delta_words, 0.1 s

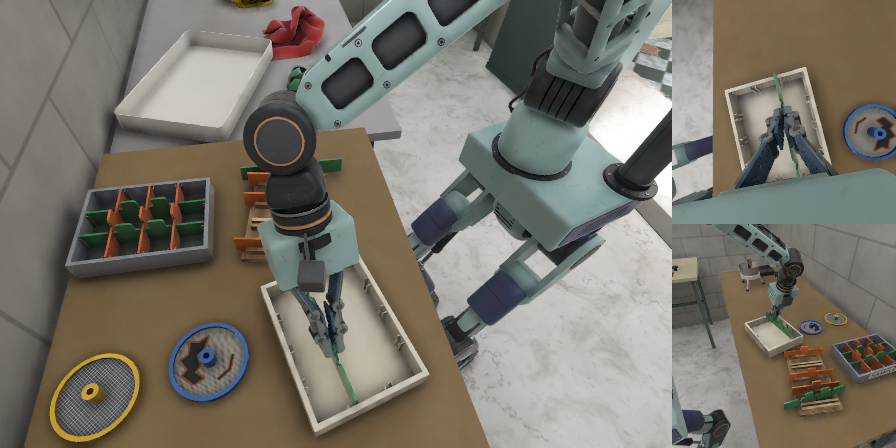R 7 482 184, 18 91 -37, -91 1 -42, 3. Camera 569, 2 79 62, 100 -3 0

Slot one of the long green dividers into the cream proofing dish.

R down 8 tipnear 1 close 3
